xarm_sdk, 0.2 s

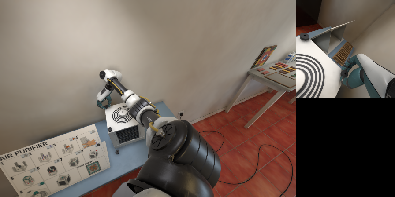R 527 -443 227, 0 0 -100, 54 84 0, 17, tips 15 30 124, 23 62 125, 6 63 125, -10 43 56, -22 42 51. Base. Head -64 42. Camera 30 -80 795, 32 -66 -67, -90 -44 0
arm.set_servo_cartesian([526.7, -443.1, 226.6, 180.0, 0.1, 147.0])
arm.set_gripper_position(154)
arm.move_thumb(15.0, 30.3, 124.3)
arm.move_index(23.3, 61.8, 124.8)
arm.move_middle(6.4, 63.5, 124.7)
arm.move_ring(-10.1, 42.8, 55.7)
arm.move_little(-21.9, 41.5, 50.9)
base.move(0.0, 0.0, 0.0)
head.move(-63.9, 42.0)

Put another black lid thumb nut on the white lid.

arm.set_servo_cartesian([526.0, -444.2, 226.5, 180.0, 0.0, 126.9])
arm.set_gripper_position(22)
arm.move_thumb(15.2, 43.0, 120.5)
arm.move_index(22.5, 56.5, 123.7)
arm.move_middle(6.1, 55.7, 121.7)
arm.move_ring(-10.6, 42.4, 56.0)
arm.move_little(-21.5, 41.5, 50.9)
base.move(-0.1, 0.0, 0.0)
head.move(-63.8, 42.0)
